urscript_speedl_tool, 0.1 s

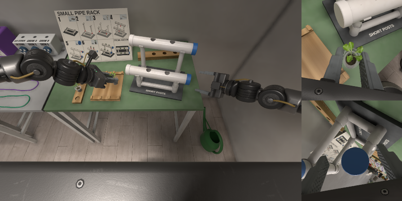R 249 537 440, -68 42 60, -14 72 -68, 80. L -178 498 427, 54 69 47, 65 0 -76, 26. Base. Head 0 59. Camera 664, 0 85 52, 100 0 0

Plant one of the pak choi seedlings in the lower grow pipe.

speedl(in_tool([0.000, 0.000, 0.000, 0.00, 0.00, 0.00]), a=5) # right
rq_move(71) # right
speedl(in_tool([0.184, 0.103, 0.116, -0.23, -0.01, 0.21]), a=5) # left
rq_move(197) # left
set_base([0.000, 0.000, 0.00])
set_head([0.00, 0.00])
